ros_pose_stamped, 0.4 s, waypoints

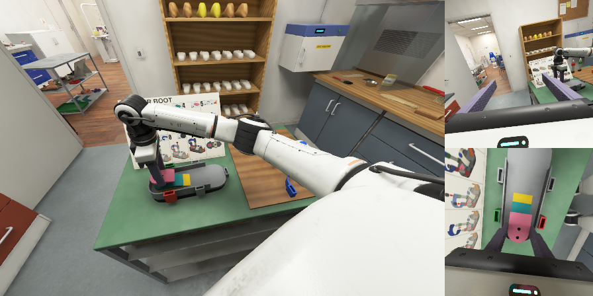R 539 -57 92, 0 0 -100, -94 34 0, 57. L 364 393 360, 85 -52 -7, -52 -85 -6, 128. Base. Head -35 42. Camera 139 -47 524, 61 -42 -67, -57 -82 0
right_pose: {position: {x: 0.5386, y: -0.0566, z: 0.0917}, orientation: {x: -0.576, y: 0.818, z: 0.000, w: 0.001}}
right_gripper: {position: 0.0569}
left_pose: {position: {x: 0.3638, y: 0.3929, z: 0.3602}, orientation: {x: 0.699, y: -0.217, z: 0.662, w: 0.165}}
left_gripper: {position: 0.1280}
base: {forward: 0.0000, left: 0.0000, turn_left: 0.000}
head: {pan: -0.606, tilt: 0.730}

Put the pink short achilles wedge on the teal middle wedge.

right_pose: {position: {x: 0.5386, y: -0.0566, z: 0.0897}, orientation: {x: -0.576, y: 0.817, z: 0.000, w: 0.003}}
right_gripper: {position: 0.0473}
left_pose: {position: {x: 0.3645, y: 0.3923, z: 0.3602}, orientation: {x: 0.699, y: -0.216, z: 0.662, w: 0.164}}
base: {forward: -0.0001, left: 0.0000, turn_left: 0.000}
head: {pan: -0.603, tilt: 0.730}
